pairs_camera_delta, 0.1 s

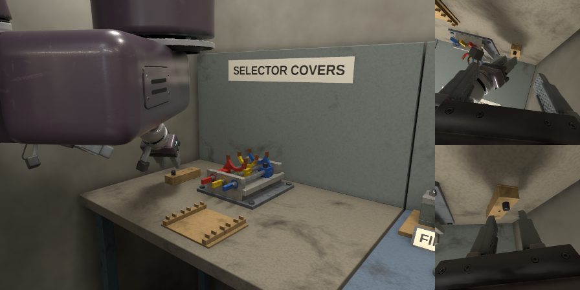R -142 53 988, 16 54 83, -98 -4 21, 36. L -302 14 844, 72 41 57, -60 -5 79, 94. Camera 345, -1 -97 -22

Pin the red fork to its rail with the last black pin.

R: position x=+2 y=+1 z=+0 | L: position x=+0 y=+0 z=+0
